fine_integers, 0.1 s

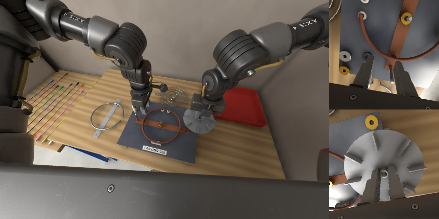R 378 -138 166, 0 0 -100, -18 -98 0, 15. L 417 106 163, 0 0 -100, -98 18 0, 36. Base. Head 3 55. Camera 122 4 583, 57 3 -82, 5 -100 0
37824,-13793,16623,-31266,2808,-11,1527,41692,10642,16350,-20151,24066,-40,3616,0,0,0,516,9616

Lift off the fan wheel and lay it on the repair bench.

37964,-19637,16203,-31289,2820,-13,917,39058,6076,16270,-20164,24106,-39,3616,2,0,0,519,9614
